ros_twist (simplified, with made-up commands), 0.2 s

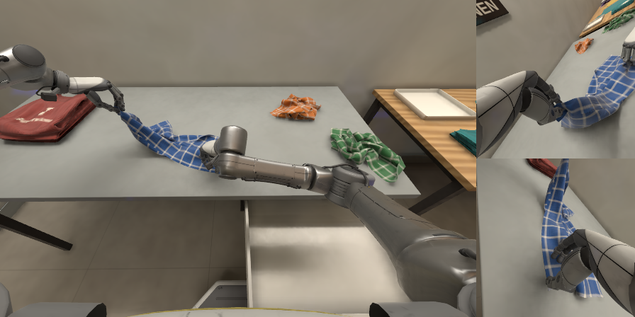R 569 104 820, 1 1 -100, 74 68 2, 40, tips 14 23 134, 25 79 135, 7 79 135, -12 79 132. L 707 445 991, 17 -17 -97, -70 68 -24, 0, tips 18 -44 133, 25 -60 135, 6 -59 135, -11 -55 131. Base. Head 0 49. Camera 134 3 1367, 66 0 -75, 0 -100 0

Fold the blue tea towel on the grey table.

right_twist: {linear: {x: 0.006, y: -0.002, z: -0.014}, angular: {x: 0.00, y: 0.00, z: 0.00}}
right_gripper: {position: 0.040}
right_thumb: {thumb_x: 0.000, thumb_y: 0.000, thumb_z: 0.000}
right_index: {index_x: 0.000, index_y: 0.000, index_z: 0.000}
right_middle: {middle_x: 0.000, middle_y: 0.000, middle_z: 0.000}
right_ring: {ring_x: 0.000, ring_y: 0.000, ring_z: 0.000}
left_twist: {linear: {x: 0.000, y: 0.000, z: 0.000}, angular: {x: 0.00, y: 0.00, z: 0.00}}
left_gripper: {position: 0.000}
left_thumb: {thumb_x: 0.000, thumb_y: 0.000, thumb_z: 0.000}
left_index: {index_x: 0.000, index_y: 0.000, index_z: 0.000}
left_middle: {middle_x: 0.000, middle_y: 0.000, middle_z: 0.000}
left_ring: {ring_x: 0.000, ring_y: 0.000, ring_z: 0.000}
cmd_vel: {linear: {x: 0.000, y: 0.000}, angular: {z: 0.00}}
head: {pan: 0.00, tilt: 0.00}
